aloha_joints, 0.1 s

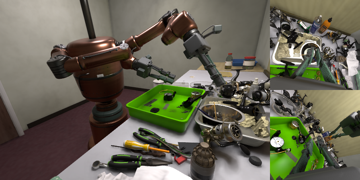R joints 96 -4 -65 80 -155 48 -14, 481 492 159, 44 83 -34, 45 13 88, 19. L joints -26 119 25 107 73 -52 91, 660 622 187, 51 34 -79, 73 -66 19, 13. Torso joints 233. Camera 1103 340 329, -94 -5 -33, -2 100 -8
[-0.448, 2.077, 0.439, 1.861, 1.280, -0.911, 1.593, 0.09, 1.669, -0.076, -1.134, 1.403, -2.711, 0.835, -0.242, 0.14, 0.233]

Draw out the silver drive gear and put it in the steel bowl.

done
